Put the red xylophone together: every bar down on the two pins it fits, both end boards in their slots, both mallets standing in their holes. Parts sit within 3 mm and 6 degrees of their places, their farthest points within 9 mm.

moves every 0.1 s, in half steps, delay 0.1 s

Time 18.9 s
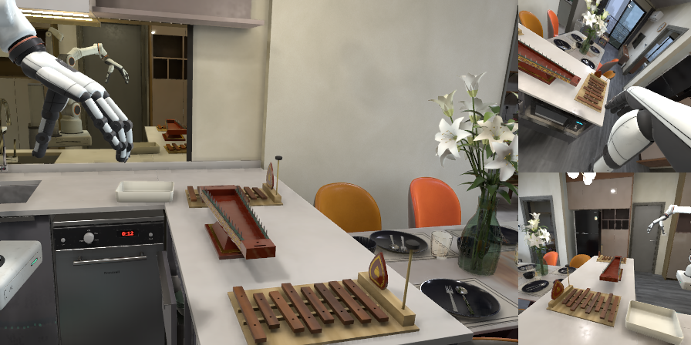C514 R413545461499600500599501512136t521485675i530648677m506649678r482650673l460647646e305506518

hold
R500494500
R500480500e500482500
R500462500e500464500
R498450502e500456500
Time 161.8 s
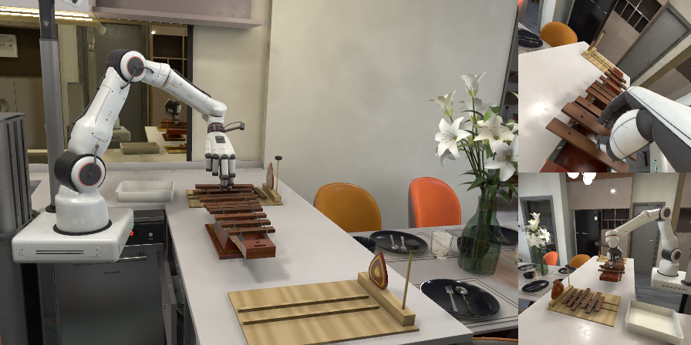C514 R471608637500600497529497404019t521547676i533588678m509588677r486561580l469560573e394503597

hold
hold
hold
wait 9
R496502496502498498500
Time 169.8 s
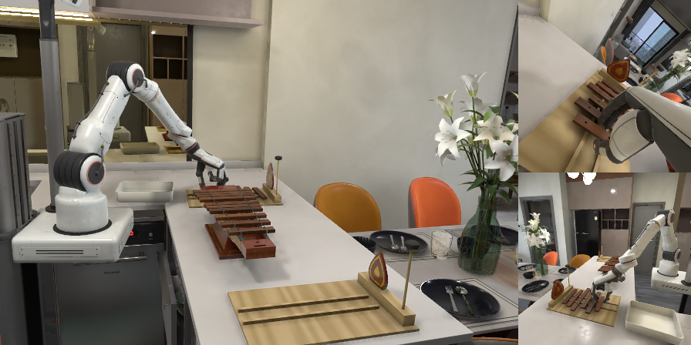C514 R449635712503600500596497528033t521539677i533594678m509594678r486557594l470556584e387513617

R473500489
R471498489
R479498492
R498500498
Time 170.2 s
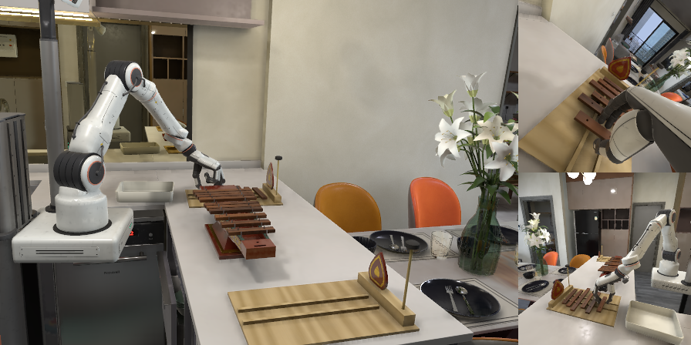C514 R445636711503600501596497528033t521539677i533594678m509594678r486557594l470556584e385512617

R514502501
R514510501
R504514498
R498510498
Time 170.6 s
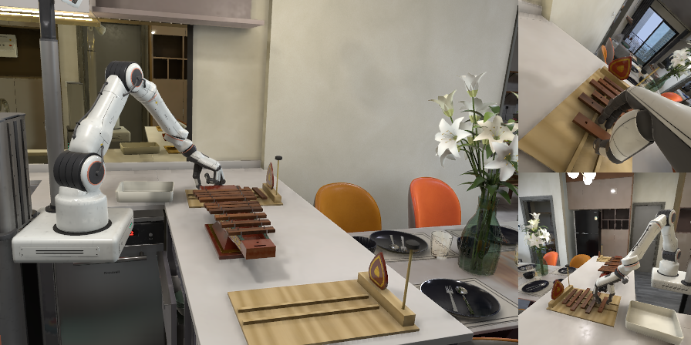C514 R446637711503600501596497528033t521539677i533594678m509594678r486557594l470556584e386513617

hold
hold
Rm500501500
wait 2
R498500498
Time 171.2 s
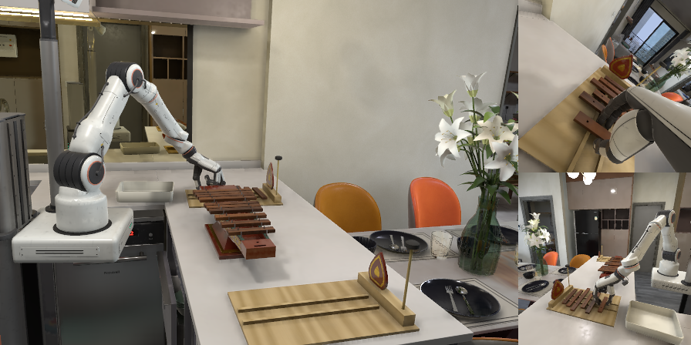C514 R446639711503600501596497528034t521539677i533594678m509595678r486557594l470556584e386513618

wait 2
Rt500502500m500498500
Rt500506500i500494500m500493500
Ri500490500m500489500
Rt500505500i500495500m500494500
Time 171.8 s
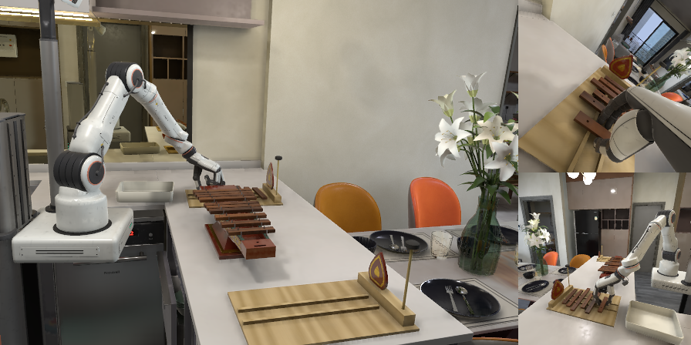C514 R446639711503600501596497528030t521541677i533593678m509593678r486557594l470556584e386513618

Rt500501500
Rt502513496i499496498m500496497r500500498l500500499
Rt503523493i499490497m499491496r500500496l500500496
Rt503528490i498487496m499487494r500500496l501500496
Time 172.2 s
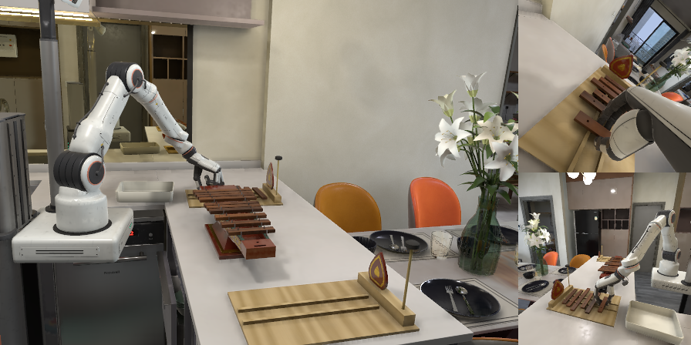C514 R446639711503600501596497528021t521545676i533588678m509587678r486557593l470556584e386513618

Rr500500496l501501496
R500482496i498486495m500486494r500500496l501501496
R501460494t503526491r500500496
R504432484500504500500r500501496l500501497
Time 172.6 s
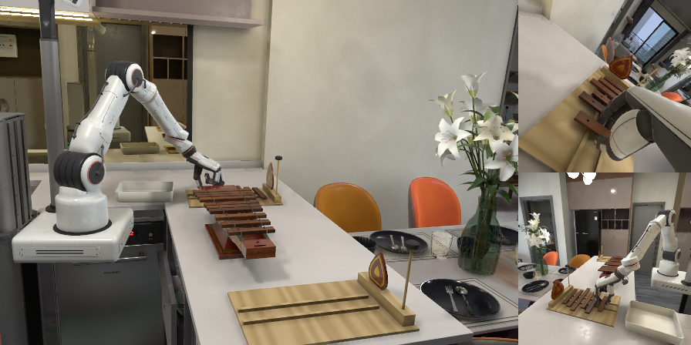C514 R446637711503600501596497528019t521547676i533587678m509587678r486557587l470557578e386513618

R507410471500508500500r500501496l500501497
R513406449500512500500
R519416430500516502500r499501496l500501497
R525432416500520502500
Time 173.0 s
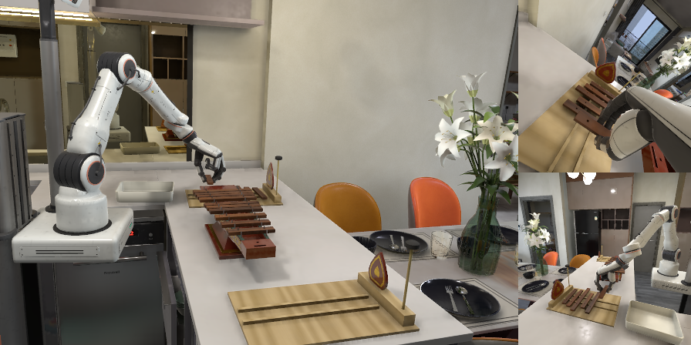C514 R449619704503600501598496522019t521547676i534587678m510587678r486558583l470558575e383506608

R530444407498524502500
R530458401498526500500r500502499l500501499
R531468395498528500500
R531478391498528502500
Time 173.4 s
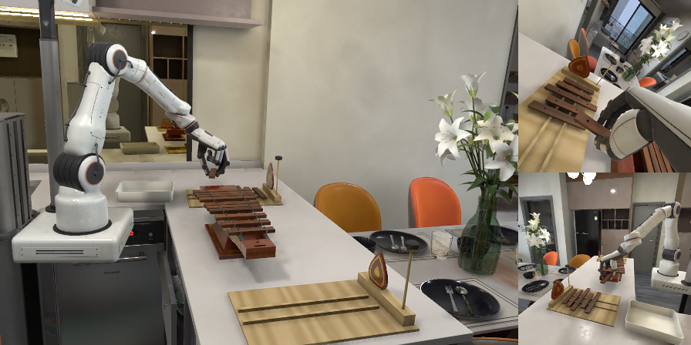C514 R455608684503600501600497504019t521547676i534587678m510587678r486559580l469559573e380499594

R533486393498528502500r499502499
R533490391496528500500
R533492393496528500500
R533494391498528500500
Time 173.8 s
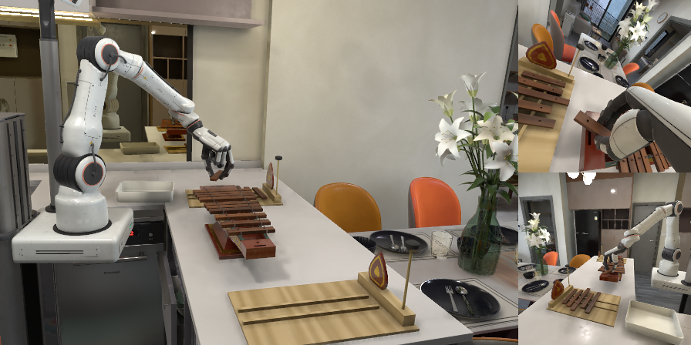C514 R461605661502600500599498484019t521547676i534587678m510587678r485561579l469560572e378495583

R533494391498528500500
R534494389496528500500
R533494391496528500500
R533496391498528500500
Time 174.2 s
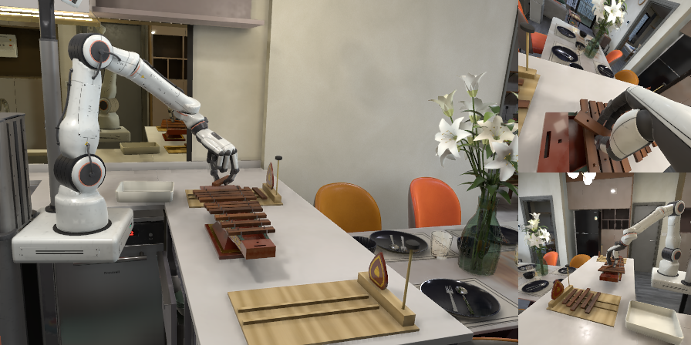C514 R469604638502600500593498464019t521547676i534587678m510587678r485561579l469560572e375494575

R533494391498530500500
R533494391496530500500
R533492391496528500500
R534494389496528500500
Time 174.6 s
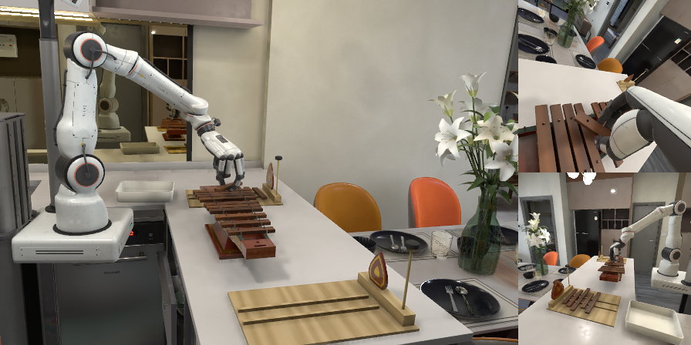C514 R476603615501600499584499446019t521547676i534587678m510587678r485561579l469560572e373493570

R534494389498528498500
R533494391498528498500
R531494393496528498500
R533494391496528500500
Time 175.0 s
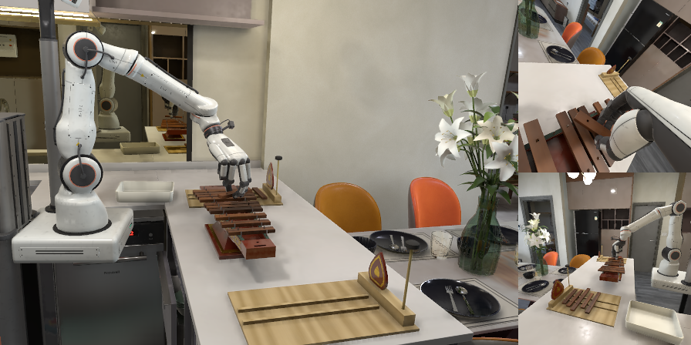C514 R483601592501600500571499430019t521547676i534587678m510587678r485561579l469560572e372493568

R533494391496528500500
R533494391496528498500
R533494391496530498500
R533494391496530498500
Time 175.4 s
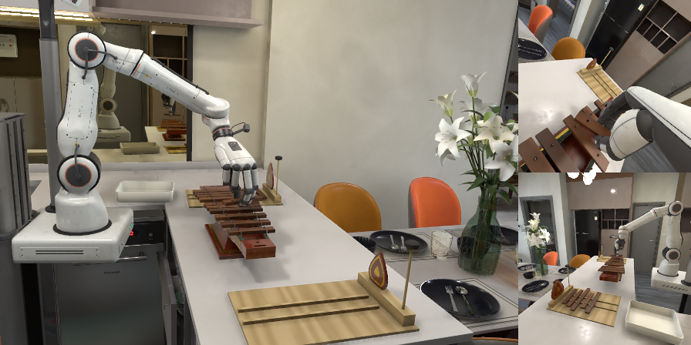C514 R490600569501600499555499417019t521547676i534587678m510587678r485561579l469560572e375493568

R533496393496528500500
R533506395496526500500
R531520399496526498500
R522532422496520498500
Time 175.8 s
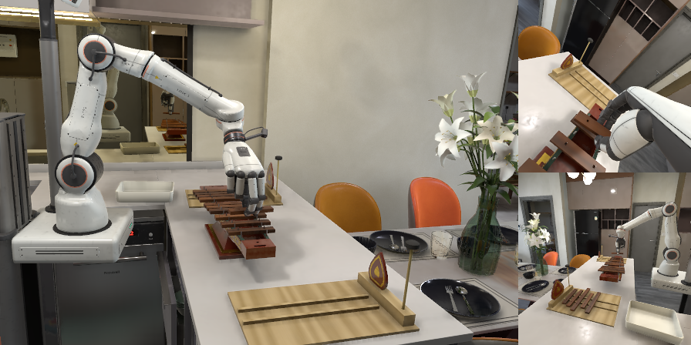C514 R497601547500600498537498407019t521547676i534587678m510587678r485561579l469560572e384495567

R510538457496512498500
R504528484
R500512496
hold
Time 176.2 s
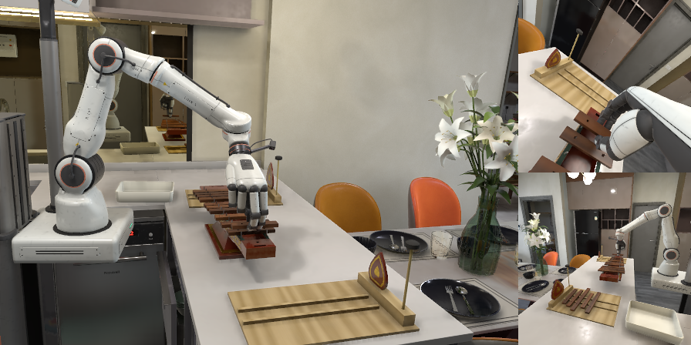C514 R499608538500600497530497405019t521547676i534587678m510587678r485561579l469560572e392496566

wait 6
R498498500
hold
hold
R496502500504498500500
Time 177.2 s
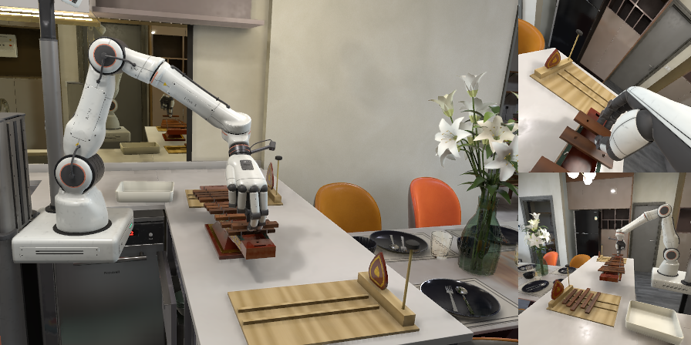C514 R499608538501600496530496405019t521547676i534587678m510587678r485561579l469560572e392497566

R496506500506498503500
R496512498
R498514498
R498512500
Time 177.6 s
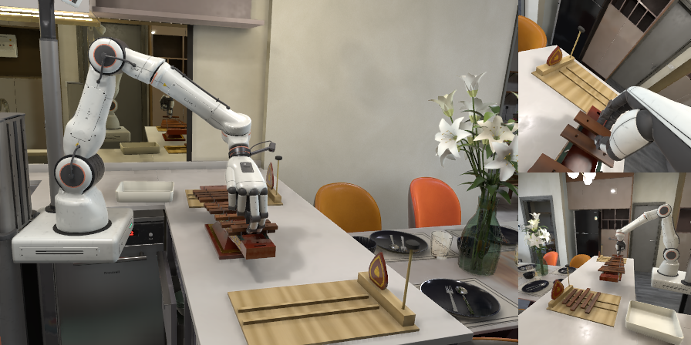C514 R499609538500600499531499405019t521547676i534587678m510587678r485561579l469560572e392497566

R498508500
R498506500
hold
hold
hold
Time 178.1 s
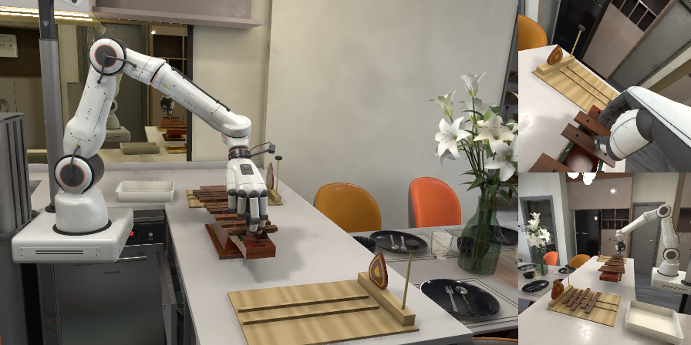C514 R499611538500600499531499405019t521547676i534587678m510587678r485561579l469560572e393497566

hold
R500498500500500500500
hold
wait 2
R498500500t503524492i498488496m498488495
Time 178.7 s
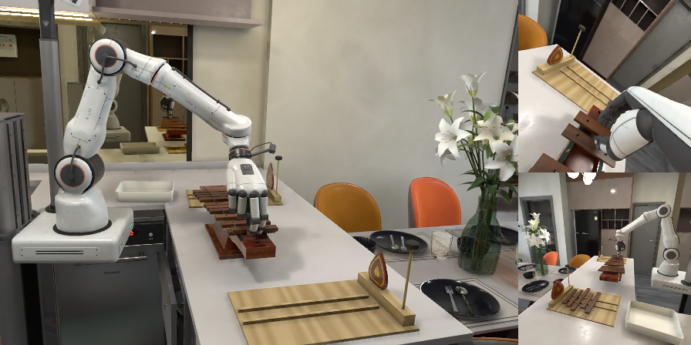C514 R499611538500600500531500405019t521547676i534587678m510587678r485561579l469560572e393497566

Rt501511497i499495499m499494498
Rt500499500i500501500m501500500
Rm501501500
Rt500498500i500501500m500502500
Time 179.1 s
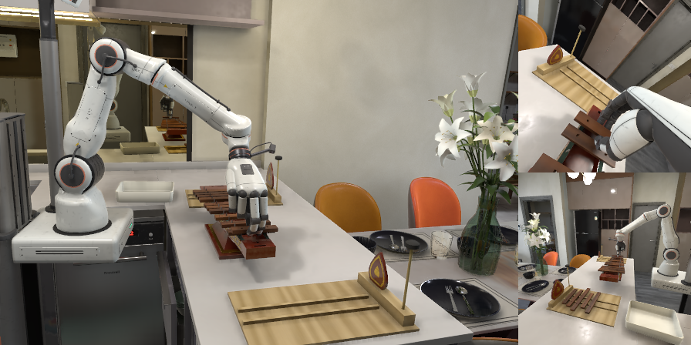C514 R499611538500600499531500405022t521545676i534589678m510588678r485561579l469560572e393497566

Rt500498500i500502500
Rt500496500i500503500m500503500r501500500l499500500
Rt500493500i500505499m500505499r501498506l500497504
Rt500493501i500503500r501498505l500498504
